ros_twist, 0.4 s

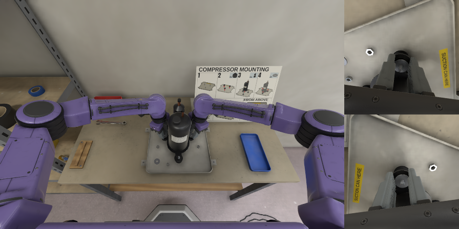R 494 -107 39, -5 9 -99, -86 -50 0, 26. L 493 44 39, -5 -9 -99, 87 -49 0, 25. Base. Head 0 52. Camera 125 0 666, 62 0 -79, 0 -100 0

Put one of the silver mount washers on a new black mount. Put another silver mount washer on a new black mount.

right_twist: {linear: {x: 0.000, y: 0.000, z: 0.000}, angular: {x: 0.02, y: 0.00, z: 0.00}}
right_gripper: {position: 0.040}
left_twist: {linear: {x: 0.000, y: 0.000, z: 0.000}, angular: {x: 0.00, y: 0.00, z: 0.00}}
left_gripper: {position: 0.040}
cmd_vel: {linear: {x: 0.000, y: 0.000}, angular: {z: 0.000}}
head: {pan: 0.00, tilt: 0.00}
